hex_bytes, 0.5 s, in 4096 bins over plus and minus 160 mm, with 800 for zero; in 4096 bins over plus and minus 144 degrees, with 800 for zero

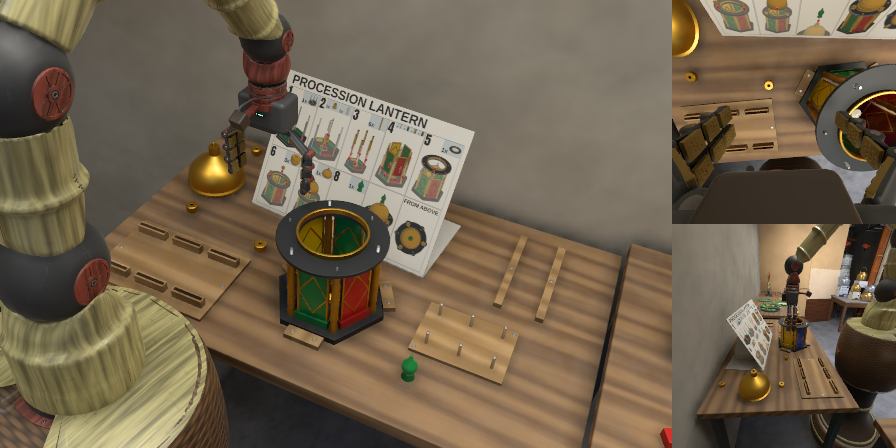R -89 731 978, 1 100 -2, 88 -1 -47, 132. Base. Camera 929, 3 65 76, 100 -4 0

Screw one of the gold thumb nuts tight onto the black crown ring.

89466BD0880080466153F800800800
